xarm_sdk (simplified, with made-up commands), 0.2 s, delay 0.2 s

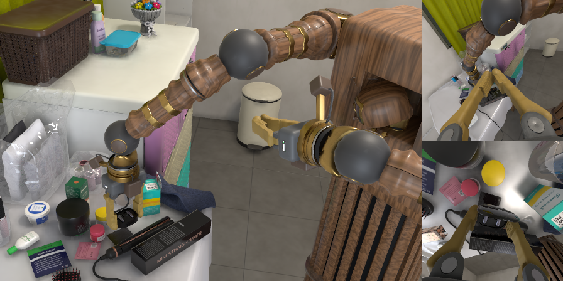R 555 -322 63, 0 0 -100, -100 -8 0, 52. L 420 -68 389, -8 -96 -26, -100 9 0, 0. Camera 915 387 759, -55 -65 -52, -79 61 7
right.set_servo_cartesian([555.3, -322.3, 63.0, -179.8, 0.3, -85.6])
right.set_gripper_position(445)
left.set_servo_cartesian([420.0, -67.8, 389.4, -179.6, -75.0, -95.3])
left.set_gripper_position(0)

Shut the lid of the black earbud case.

right.set_servo_cartesian([555.1, -322.0, 69.1, -180.1, 0.2, -82.5])
right.set_gripper_position(340)
left.set_servo_cartesian([420.1, -67.8, 389.3, -179.6, -75.0, -95.3])
left.set_gripper_position(1)
